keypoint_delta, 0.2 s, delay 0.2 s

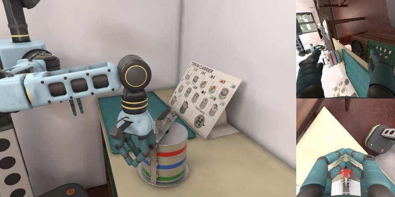R -34 334 424, -1 100 0, -90 0 43, 0, tips 19 -6 130, 19 7 130, -19 7 130, -19 -6 131. L -373 416 944, 38 42 -82, -1 89 45, 112, tips 19 66 131, 19 -66 131, -19 -66 131, -19 66 131. Base. Camera 523, 0 38 93, 100 1 0

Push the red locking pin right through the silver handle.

R514500530500499499500499499t500503499i500495498m500495498r500505498 L500500500500500500500500500m500500500
